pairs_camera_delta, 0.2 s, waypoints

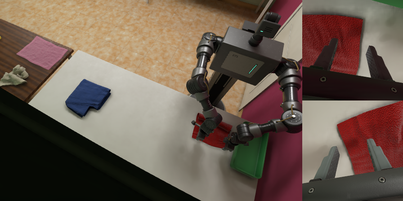R 357 261 1239, -1 45 89, 45 -80 41, 51. L 538 326 1208, -1 46 89, -44 80 -41, 52. Base. Camera 1272, 1 -45 -89

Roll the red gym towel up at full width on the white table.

R: position x=-7 y=+18 z=+25 rotation rx=+0.0 ry=+0.0 rz=-0.1 grip=-12 | L: position x=+10 y=+18 z=+25 rotation rx=+0.0 ry=-0.2 rz=+0.1 grip=-15 | base forward=+0 left=+0 turn_left=+0.0
